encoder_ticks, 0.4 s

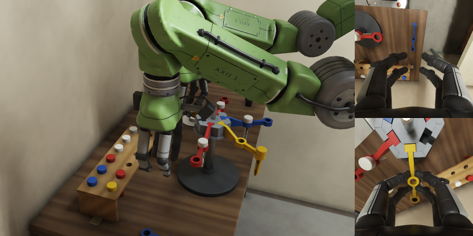R joints -28 2 44 62 129 136 99, 484 17 170, 0 0 -100, 53 85 0, 3, tips 18 -12 146, 18 8 146, -18 9 146, -18 -10 146. L joints 18 -19 68 67 114 156 7, 449 315 228, 0 0 -100, -2 100 0, 28, tips 18 23 146, 18 -21 146, -18 -21 146, -18 21 146. Torso joints 818. Base. Camera 273 814 647, 24 -82 -52, -95 -30 3
1730,2069,2548,2748,3513,3599,3171,3,18,-12,146,18,8,146,-18,9,146,-18,-10,146,2249,1829,2817,2814,3340,3818,2129,28,18,23,146,18,-21,146,-18,-21,146,-18,21,146,818,0,0,2048

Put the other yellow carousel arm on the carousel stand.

1735,2053,2602,2736,3478,3645,3132,11,18,-16,146,18,15,146,-18,15,146,-18,-16,146,2259,1798,2693,2877,3504,3613,2250,29,18,23,146,18,-23,147,-18,-23,147,-18,24,146,814,0,0,2048
